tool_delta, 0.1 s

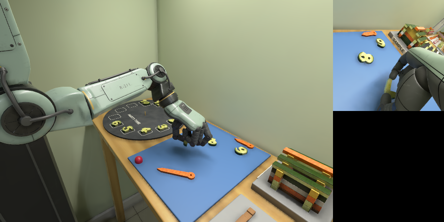R 81 372 495, 2 100 -1, 89 -2 -46, 21, tips 22 28 129, 23 83 130, 8 52 81, -13 50 73. Base. Camera 1270, 0 44 90, 100 0 0

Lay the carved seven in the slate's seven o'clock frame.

R502492496500500490497t500501499i500497499m500500500r500500500
